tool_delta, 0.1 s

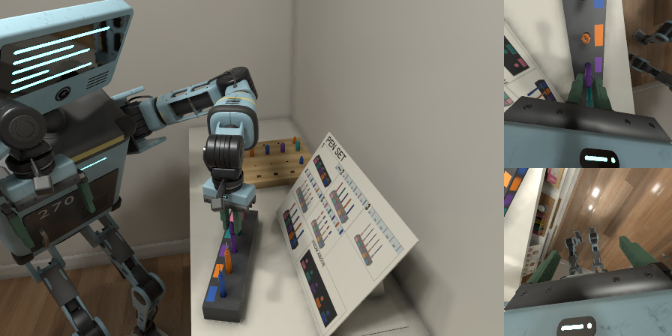R -386 424 487, 0 100 0, -62 0 -79, 110. L -70 556 607, -1 100 0, -91 -1 41, 19. Base. Camera 1489, -2 54 84, 100 4 0

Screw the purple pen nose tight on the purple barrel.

R500500500 L500500500500500504481 B500500500
